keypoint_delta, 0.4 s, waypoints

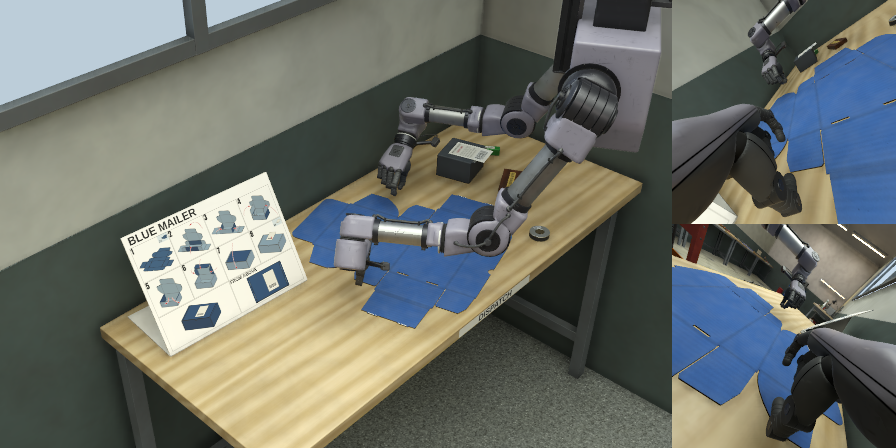R 158 1400 2129, -12 97 -23, -43 -26 -86, 29, tips 16 16 108, 24 76 110, 5 44 74, -11 40 66, -27 37 60. L 54 1402 1777, 2 96 26, -11 26 -96, 29, tips 15 -16 109, 24 -76 109, 5 -44 75, -11 -40 67, -27 -37 59. Base. Camera 1451, -1 58 82, 100 1 0

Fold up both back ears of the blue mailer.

R501501497503502504499499496t500500501i500501500m500500501r500501500l500499500 L501500497500502496501500505t500501500i500500500m500500500r500500500l500500500 B476568408
